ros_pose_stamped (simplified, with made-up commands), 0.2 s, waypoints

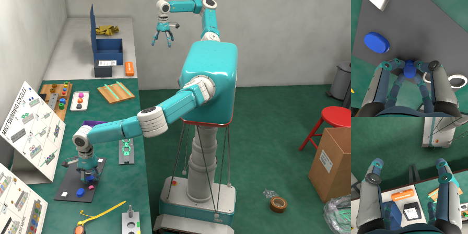R 345 -419 255, -1 0 -100, 69 72 -1, 126, tips 0 -73 123, 72 0 123, 0 72 123, -72 0 123. L 435 581 21, -1 1 -100, 99 -11 -1, 27, tips 0 20 123, 21 0 123, 0 -20 123, -21 0 123. Base. Camera -75 1558 1043, 13 -82 -55, -98 -19 4
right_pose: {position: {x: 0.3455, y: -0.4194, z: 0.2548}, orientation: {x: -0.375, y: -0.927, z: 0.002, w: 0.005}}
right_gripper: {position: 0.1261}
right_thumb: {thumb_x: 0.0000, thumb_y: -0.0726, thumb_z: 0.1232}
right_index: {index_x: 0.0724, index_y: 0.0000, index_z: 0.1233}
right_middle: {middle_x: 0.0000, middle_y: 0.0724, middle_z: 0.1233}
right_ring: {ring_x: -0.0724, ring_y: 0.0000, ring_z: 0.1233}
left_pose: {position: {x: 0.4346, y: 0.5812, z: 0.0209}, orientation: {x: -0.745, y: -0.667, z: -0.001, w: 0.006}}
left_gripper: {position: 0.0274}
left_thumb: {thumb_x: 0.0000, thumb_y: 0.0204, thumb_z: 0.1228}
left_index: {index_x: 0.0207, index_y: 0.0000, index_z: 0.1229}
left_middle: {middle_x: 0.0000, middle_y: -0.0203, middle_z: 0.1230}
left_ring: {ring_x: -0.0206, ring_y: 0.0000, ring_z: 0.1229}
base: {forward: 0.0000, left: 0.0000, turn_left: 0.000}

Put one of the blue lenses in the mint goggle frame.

left_pose: {position: {x: 0.4340, y: 0.5796, z: 0.0346}, orientation: {x: -0.742, y: -0.671, z: 0.000, w: 0.006}}
left_gripper: {position: 0.0129}
left_thumb: {thumb_x: 0.0000, thumb_y: 0.0095, thumb_z: 0.1183}
left_index: {index_x: 0.0043, index_y: 0.0000, index_z: 0.1154}
left_middle: {middle_x: 0.0000, middle_y: -0.0038, middle_z: 0.1154}
left_ring: {ring_x: -0.0046, ring_y: 0.0000, ring_z: 0.1160}
base: {forward: 0.0001, left: 0.0000, turn_left: 0.000}
